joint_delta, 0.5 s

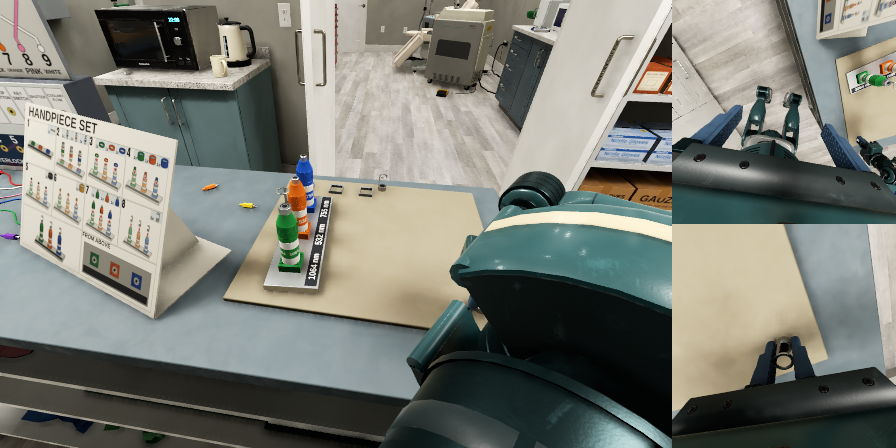R joints 95 138 -105 137 -101 85 -113, 132 -473 26, 0 0 -100, -92 -38 0, 21. L joints 150 10 -109 80 -32 98 -117, 352 7 401, 0 0 -100, 0 -100 0, 110. Torso joints 374. Base. Head -47 38. Camera 88 -63 454, 54 -58 -62, -73 -68 0

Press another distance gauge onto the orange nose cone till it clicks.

R520387558493556557613479 B500500500
